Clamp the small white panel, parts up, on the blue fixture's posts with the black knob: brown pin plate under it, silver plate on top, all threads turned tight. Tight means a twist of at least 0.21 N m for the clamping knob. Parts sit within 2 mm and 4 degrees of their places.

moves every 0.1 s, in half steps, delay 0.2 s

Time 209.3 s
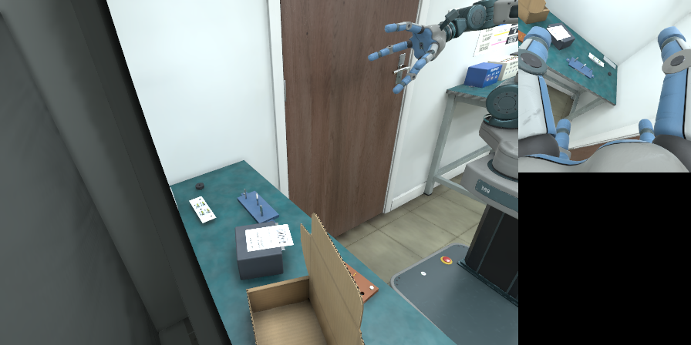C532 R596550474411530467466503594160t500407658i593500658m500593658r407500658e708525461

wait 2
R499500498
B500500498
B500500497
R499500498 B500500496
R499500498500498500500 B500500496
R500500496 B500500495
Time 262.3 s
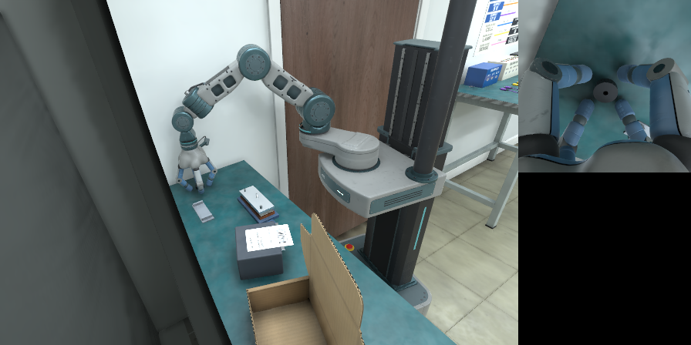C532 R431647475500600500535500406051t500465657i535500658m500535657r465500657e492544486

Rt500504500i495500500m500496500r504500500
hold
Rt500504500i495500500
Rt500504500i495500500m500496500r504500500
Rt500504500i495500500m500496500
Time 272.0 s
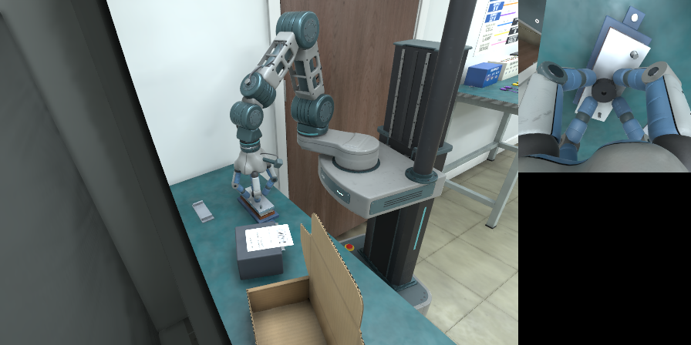C532 R486635440500600500403500475037t500472657i528500657m500528657r472500657e526525479

R500500500500384500500
R500500500500384500500
R500500500500384500500
R500500500500384500500e503504505
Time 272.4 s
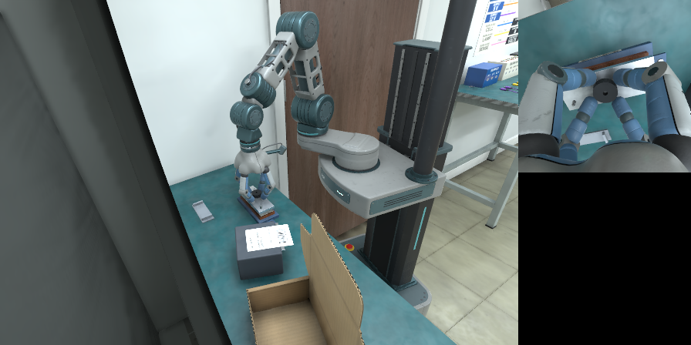C532 R486635440500600500467500405037t500472657i528500657m500528657r472500657e526525479

R500500500501384502500
R502500499501384502500
R501500497500384500500
R500500500500384500500
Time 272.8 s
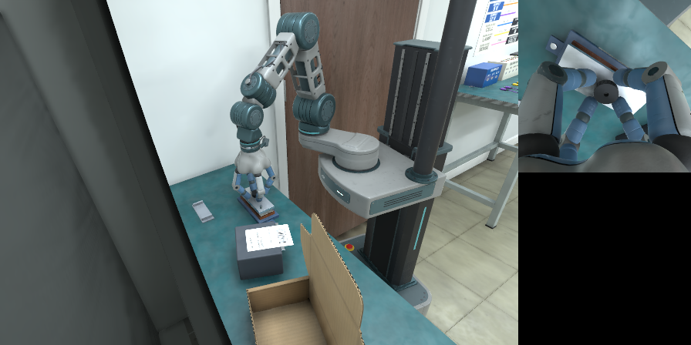C532 R486635440500600500542500409037t500472657i528500657m500528657r472500657e526525480

R499500503500384500500
R500500500500384500500
R500500500500384500500
R500500500500384500500
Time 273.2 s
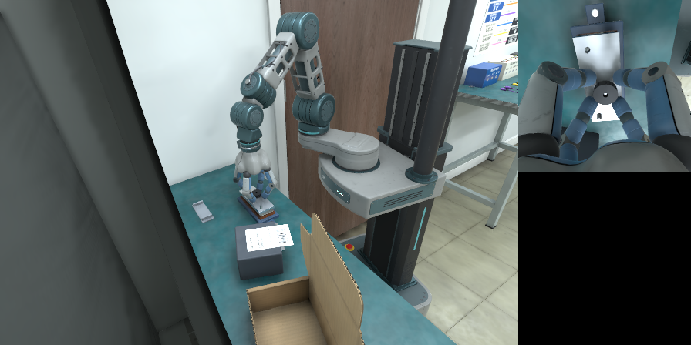C532 R486635440500600500596500474037t500472657i528500657m500528657r472500657e526525480

R500500500500392500500
R500500500500432500500
hold
hold
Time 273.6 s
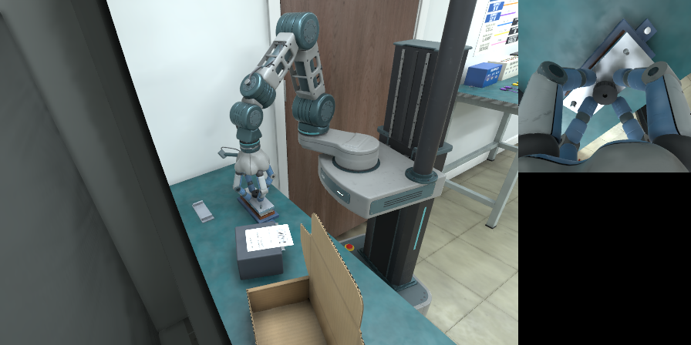C532 R486635440500600500586499551037t500472657i528500657m500528657r472500657e526525480

R500500500500500500500
hold
hold
R500500500500506500500t500504500i495500500m500496500r504500500
R500500500500510500500
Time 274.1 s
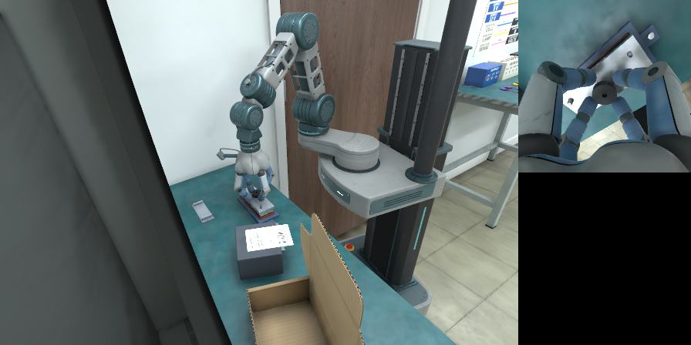C532 R486635440500600500583499555037t500472657i528500657m500528657r472500657e526525480

R500500500500514500500t500504500i495500500
R500500500500516500500t500504500i495500500m500496500r499500500
R500500500500518500500t500504500i495500500m500501500
R500500500500528500500t500499500i498500499m500499500r501500500
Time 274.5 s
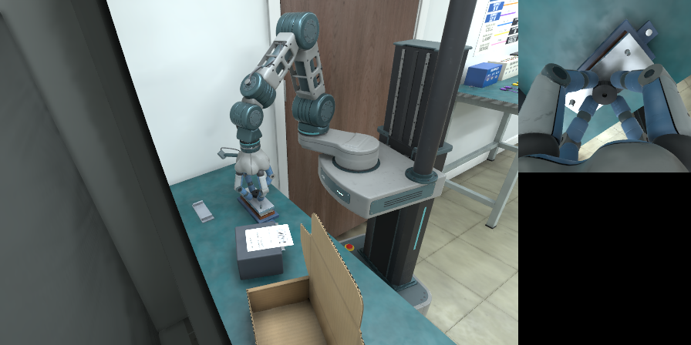C532 R486635440501600500588499548030t500476657i524500658m500525657r475500657e526525480

R500500500500562500500t500503498i493500496m500493497r508500497
R502500499500596500500t500506496i489500494m500487494r513500495e503504505
R500500500501610502500t500509496i485500493m500484493r515500494
R500498500501614502500
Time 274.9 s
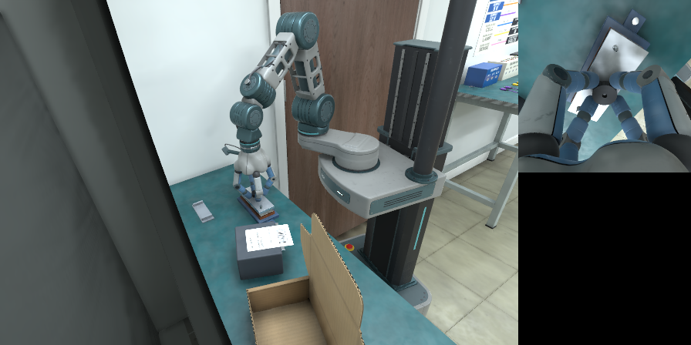C532 R486636440501600500600499504027t500478656i522500657m500524657r476500657e526525480

R499498498500614500500
R499498498498614501500
R499498498498616501500
R496498497500616500500
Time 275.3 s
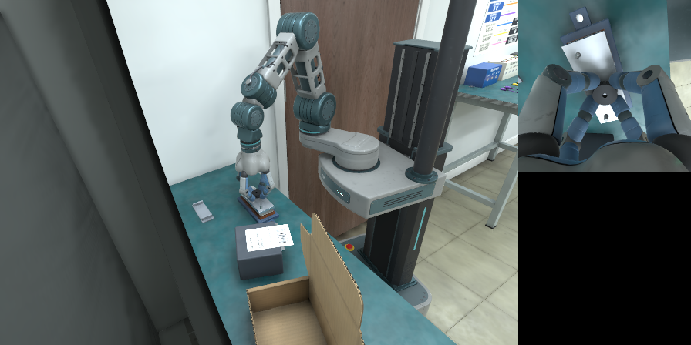C532 R487636440500600500569500427026t500478656i522500657m500524657r476500657e527525480

R496498497500614500500
R496498497500614500500
R496498497500614500500
R496498500500616500500
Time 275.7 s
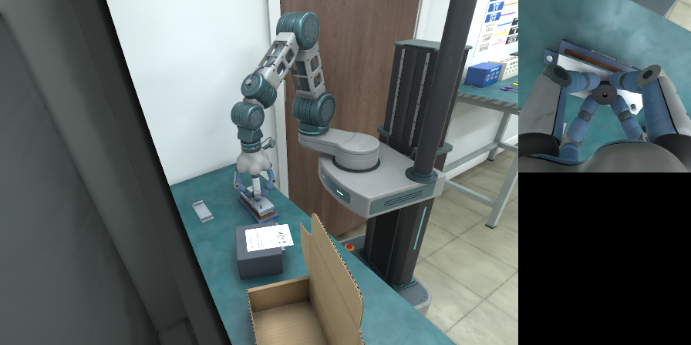C532 R487636440500600500501500400026t500478656i522500657m500524657r477500657e526525480

R496498500498616501500e503502505
R496498500499614503500
R496498500500614500500
R496498500500616500500
